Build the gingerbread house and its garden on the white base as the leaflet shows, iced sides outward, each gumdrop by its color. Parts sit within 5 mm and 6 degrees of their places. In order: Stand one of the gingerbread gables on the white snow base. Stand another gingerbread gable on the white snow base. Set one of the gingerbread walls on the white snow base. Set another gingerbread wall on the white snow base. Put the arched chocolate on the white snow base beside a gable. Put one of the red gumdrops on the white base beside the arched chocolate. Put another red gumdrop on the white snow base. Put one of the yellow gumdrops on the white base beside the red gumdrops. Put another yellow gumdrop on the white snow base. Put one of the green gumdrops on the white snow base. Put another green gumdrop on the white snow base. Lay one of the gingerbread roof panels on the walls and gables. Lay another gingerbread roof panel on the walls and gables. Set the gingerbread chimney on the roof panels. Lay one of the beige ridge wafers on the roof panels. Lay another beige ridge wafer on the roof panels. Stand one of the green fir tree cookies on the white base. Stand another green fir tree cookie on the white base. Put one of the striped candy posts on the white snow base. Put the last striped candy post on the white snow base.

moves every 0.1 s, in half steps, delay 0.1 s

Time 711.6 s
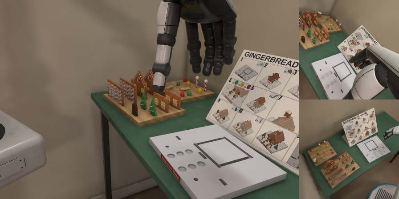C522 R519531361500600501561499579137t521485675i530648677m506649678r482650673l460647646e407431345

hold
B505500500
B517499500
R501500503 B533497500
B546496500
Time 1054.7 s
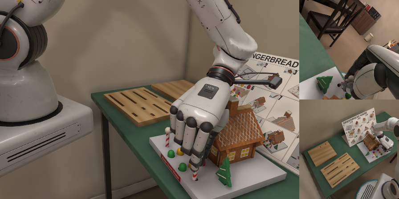C522 R531584360489599495440489421000t521551676i523577678m509564589r486560580l469560572e481451386

hold
R497502501
R498504499
R498506499
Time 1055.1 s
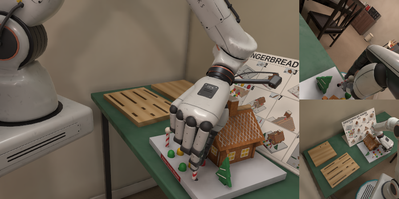C522 R531584360489599495440489421000t521551676i523577678m509564589r486560580l469560572e481451386

R498506499
R498498499
hold
hold
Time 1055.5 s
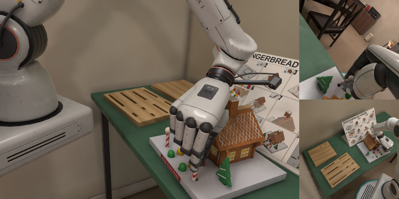C522 R531584360489599495440489421000t521551676i523577678m509564589r486560580l469560572e481451386

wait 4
R497498501
R499494502
R500492500
R503494499
R501500498
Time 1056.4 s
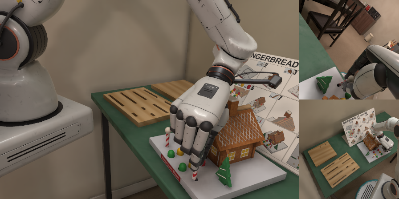C522 R531583360489599495440489421000t521551676i523577678m509564589r486560580l469560572e481451386

R500504500
R498506499
R498506499
R498506499
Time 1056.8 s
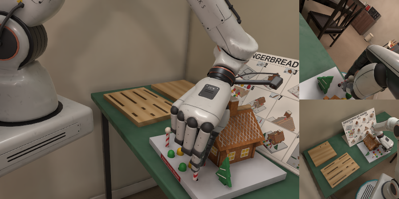C522 R531584360489599495440489421000t521551676i523577678m509564589r486560580l469560572e482451386

R497498501
hold
hold
hold
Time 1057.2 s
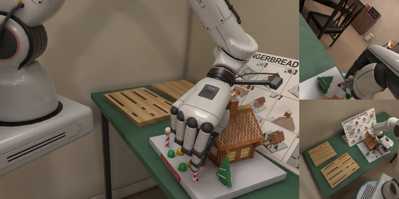C522 R531584360489599495440489421000t521551676i523577678m509564589r486560580l469560572e482451386

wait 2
R498498499
R498494499
R498492499
R496494499
hold
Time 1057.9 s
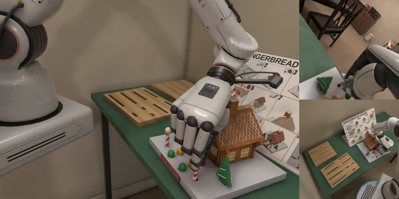C522 R531584360489599495440489421000t521551676i523577678m509564589r486560580l469560572e481451386

R498502499
R498504499
R497506501
R497506501
